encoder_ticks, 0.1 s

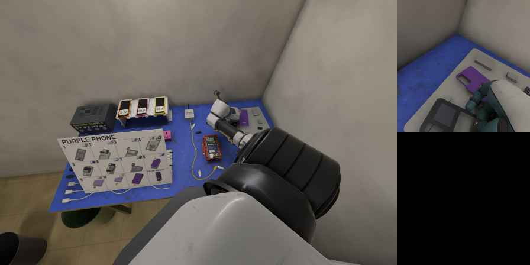R joints 0 36 71 -4 -77 126, 324 -628 18, 25 -15 -96, -51 -86 0, 41, tips 15 8 116, 15 85 118, 6 44 74, -9 40 66, -21 39 59. Torso joints 443. Base. Head -47 55. Camera 40 -58 735, 39 -41 -82, -73 -68 0
2046,2457,2852,2002,1175,3481,41,15,8,116,15,85,118,6,44,74,-9,40,66,-21,39,59,443,0,0,2048,1515,2675

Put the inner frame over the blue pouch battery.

2046,2457,2852,2002,1175,3481,34,15,13,108,15,80,110,6,44,74,-9,40,66,-21,39,59,443,0,0,2048,1515,2675
